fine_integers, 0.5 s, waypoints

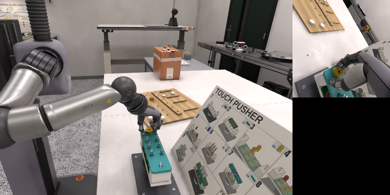R 420 -304 864, 1 1 -100, 91 41 1, 32, tips 12 17 104, 20 62 105, 5 62 105, -9 34 55. Base. Camera 300 -837 1220, 18 90 -39, 98 -19 2
41969,-30437,86359,17105,26330,183,3228,1243,1683,10442,1982,6177,10519,506,6165,10509,-880,3409,5546,0,0,0

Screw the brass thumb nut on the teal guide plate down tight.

42010,-30452,86302,17105,26331,60,671,1360,3301,10167,1913,4737,10363,507,5155,10345,-880,3409,5445,14,-3,2
